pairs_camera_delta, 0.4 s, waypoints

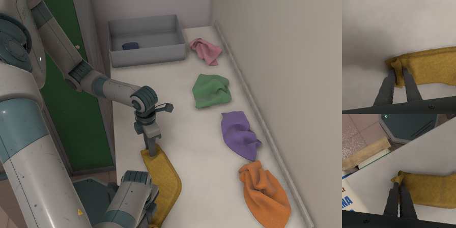R -81 353 1057, 4 65 76, 46 -69 57, 5. L -77 139 1256, 4 73 68, 45 60 -66, 22. Base. Camera 1029, -1 -68 -73

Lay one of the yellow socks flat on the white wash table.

R: position x=+0 y=+2 z=+2 rotation rx=-0.1 ry=-0.1 rz=+0.1 grip=-1 | L: position x=+5 y=+7 z=-4 rotation rx=+0.0 ry=+0.3 rz=-0.3 grip=-12 | base forward=+0 left=+0 turn_left=+0.0
